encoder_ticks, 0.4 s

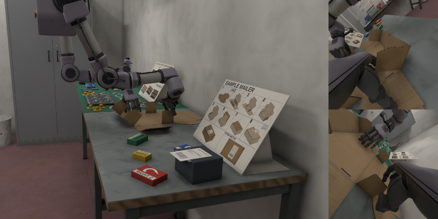R joints 19 -2 77 48 -80 -100, 538 -103 57, 33 21 -92, -6 98 20, 17, tips 16 24 108, 23 68 109, 5 44 74, -11 40 66, -27 38 59. L joints -3 -7 100 31 -92 -86, 365 120 15, 4 -3 -100, -5 100 -3, 96, tips 15 12 122, 26 -105 124, 5 -107 125, -16 -107 122, -39 -101 104. Torso joints 581. Base. Camera -48 -1474 420, 36 91 -23, 93 -36 3
2259,2023,2924,2595,1138,912,17,16,24,108,23,68,109,5,44,74,-11,40,66,-27,38,59,2012,1965,3182,2404,1001,1067,96,15,12,122,26,-105,124,5,-107,125,-16,-107,122,-39,-101,104,581,0,0,2048

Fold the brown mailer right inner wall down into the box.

2258,2022,2917,2594,1144,906,18,16,22,108,23,68,110,5,44,75,-11,40,65,-27,38,59,2010,1963,3167,2382,1009,1064,89,16,8,123,26,-105,125,5,-83,127,-16,-106,122,-40,-102,104,581,0,0,2048
